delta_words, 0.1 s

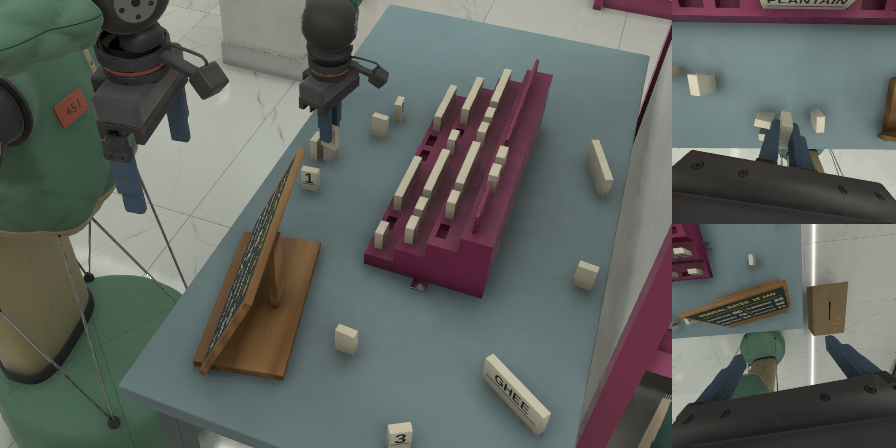R -188 516 609, 0 100 0, -24 0 -97, 110. L -8 792 1024, 0 100 0, -57 0 -82, 13. Base. Camera 877, 0 70 71, 100 0 0

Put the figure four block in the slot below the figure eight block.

R right 1 down 1 L right 35 up 1 away 2 ccw 23 close 13 B500500500
